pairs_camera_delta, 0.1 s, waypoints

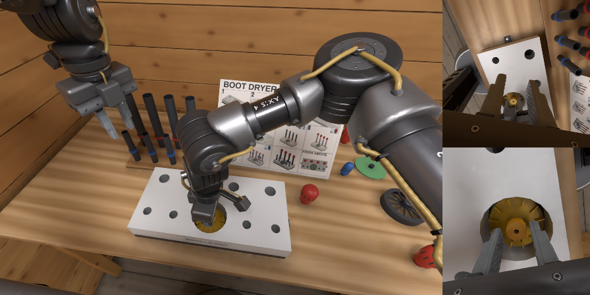R -31 182 520, 0 69 73, -21 71 -67, 36. L -216 -42 413, 0 68 73, 59 -59 55, 28. Base. Camera 578, 0 -69 -73

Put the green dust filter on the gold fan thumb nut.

R: position x=+7 y=-11 z=-9 rotation rx=+0.1 ry=+0.0 rz=-0.2 | L: position x=+1 y=+0 z=-1 rotation rx=-0.1 ry=+0.3 rz=+0.5 | base forward=+0 left=+0 turn_left=+0.0
